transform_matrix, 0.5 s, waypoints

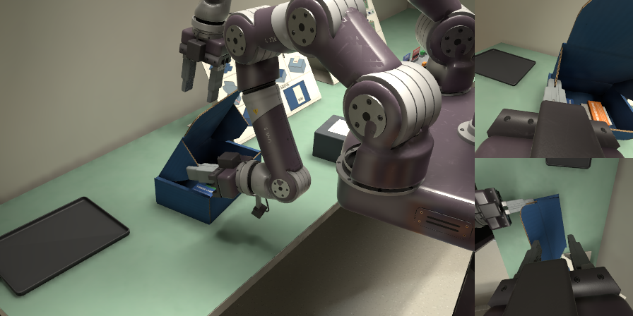R 489 45 263, 14 8 -99, 99 -1 14, 54. L 450 130 118, 97 -1 -23, -1 -100 0, 2. Base. Camera -83 849 701, 44 -73 -52, -86 -51 0
right matrix: 0.001 0.990 0.142 0.489 0.997 -0.012 0.077 0.045 0.078 0.141 -0.987 0.263; gripper: 0.054
left matrix: 0.231 -0.007 0.973 0.450 -0.003 -1.000 -0.006 0.130 0.973 -0.002 -0.231 0.118; gripper: 0.002
base: 0.000 0.000 0.000

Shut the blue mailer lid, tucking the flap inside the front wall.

right matrix: -0.006 0.993 0.118 0.473 0.998 -0.002 0.068 0.042 0.068 0.118 -0.991 0.231
left matrix: 0.229 -0.007 0.973 0.450 0.002 -1.000 -0.008 0.130 0.973 0.004 -0.229 0.118; gripper: 0.000
